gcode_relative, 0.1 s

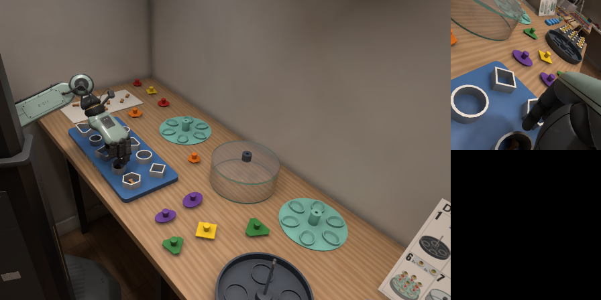R 64 -339 75, -1 -1 -100, -82 -58 1, 22, tips 19 27 149, 20 84 150, 9 53 79, -13 51 70. Base. Camera -919 -326 812, 75 -31 -58, -31 -95 10

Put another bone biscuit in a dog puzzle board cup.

G91 G1 X11.9 Y-14.8 Z2.2 A-0.1 B0.0 C0.5 S23.5
M100 (middle) -1.0 0.0 1.8
M100 (ring) 0.1 -0.3 2.2
